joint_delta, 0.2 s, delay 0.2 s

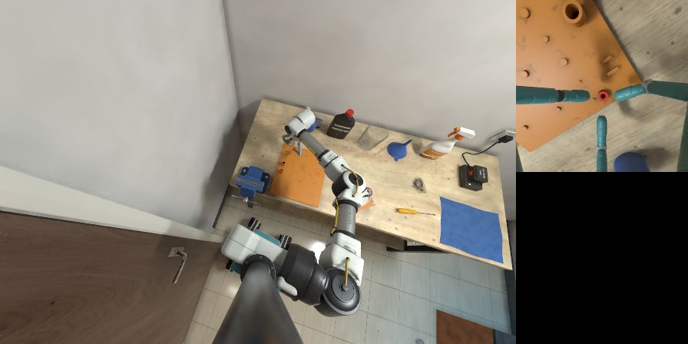R joints 70 2 -86 65 71 -85 29, 628 93 24, -1 -1 -100, 82 57 -1, 39, tips 0 -25 167, 23 13 167, -23 13 167. Torso joints 497. Base. Camera 28 24 1096, 32 17 -93, 46 -89 0

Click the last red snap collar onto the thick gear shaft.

R494497482490499524494501t500500500i500499500m500500500 B500500500
